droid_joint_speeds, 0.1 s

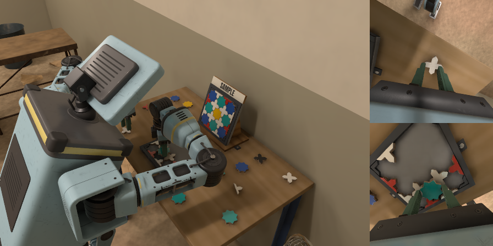R joints 117 14 -79 110 89 -100 117, 410 -1 50, 0 1 -100, -39 -92 -1, 51. L joints 129 64 -93 140 95 -89 -90, 354 246 39, 0 0 -100, -25 97 0, 30. Torso joints 343. Base. Camera -28 -806 878, 45 66 -60, 83 -56 0

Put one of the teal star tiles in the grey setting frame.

[0.00, 0.00, 0.00, 0.00, 0.00, 0.00, 0.00, 0.58, 0.00, 0.00, 0.00, 0.00, 0.00, 0.00, 0.00, 0.73, 0.000, -0.068, 0.000, 0.00]
